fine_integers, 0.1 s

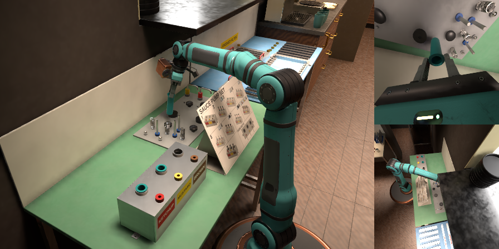R 705 -246 970, 21 13 -97, -54 84 0, 38. Base. Camera -27 892 1666, 41 -73 -54, -86 -51 3
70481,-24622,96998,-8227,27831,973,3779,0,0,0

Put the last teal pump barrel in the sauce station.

67346,-18202,99368,-6475,28148,843,19,1,14,0
